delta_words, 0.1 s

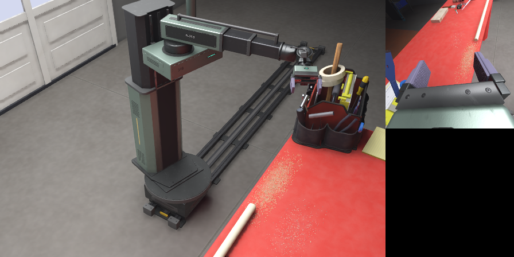R 450 923 1409, -11 28 -95, -99 2 12, 94. Base. Camera 1233, -1 62 78, 100 1 0

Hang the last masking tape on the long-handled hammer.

R left 10 down 1 near 27 cw 2 tipleft 1 B500500500
